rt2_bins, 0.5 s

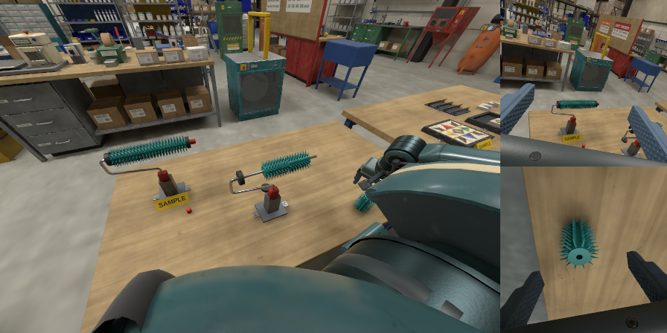R 203 -566 115, 7 -31 -95, 98 18 1, 98. L 206 340 563, 85 -52 -7, -51 -86 4, 110. Base. Head -29 44. Camera 101 -40 556, 63 -35 -69, -49 -87 0

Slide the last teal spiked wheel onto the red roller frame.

0 126 121 103 128 128 130 37 128 128 128 128 128 128 0 128 128 128 128 128
